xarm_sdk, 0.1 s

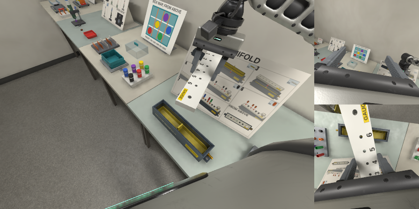R 367 -260 273, -8 15 -99, 75 66 4, 57. L 427 89 612, 75 -66 -7, -66 -74 -13, 110. Base. Head -18 54. Camera 110 -23 538, 56 -18 -81, -31 -95 0
right.set_servo_cartesian([366.5, -260.0, 272.6, 177.8, -9.5, 131.5])
right.set_gripper_position(439)
left.set_servo_cartesian([427.2, 88.5, 611.5, -119.1, -81.7, -102.5])
left.set_gripper_position(850)
base.move(0.0, 0.0, 0.0)
head.move(-18.0, 54.0)

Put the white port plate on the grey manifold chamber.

right.set_servo_cartesian([353.2, -247.9, 261.4, 177.9, -9.6, 140.8])
right.set_gripper_position(362)
left.set_servo_cartesian([426.9, 88.7, 611.7, -119.0, -81.7, -102.6])
